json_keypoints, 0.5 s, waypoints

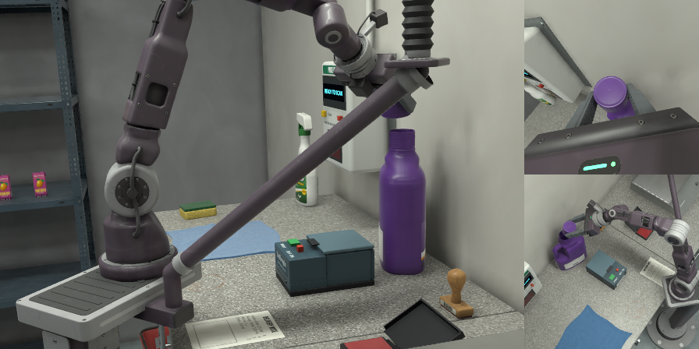R 566 -275 341, 81 -15 -57, -22 -97 -6, 57. Camera -542 -662 450, 83 52 -21, 53 -85 -5
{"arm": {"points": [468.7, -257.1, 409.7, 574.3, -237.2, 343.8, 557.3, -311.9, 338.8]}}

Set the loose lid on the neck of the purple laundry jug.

{"arm": {"points": [475.8, -262.4, 399.2, 580.4, -247.6, 333.2, 565.5, -312.9, 329.0]}}
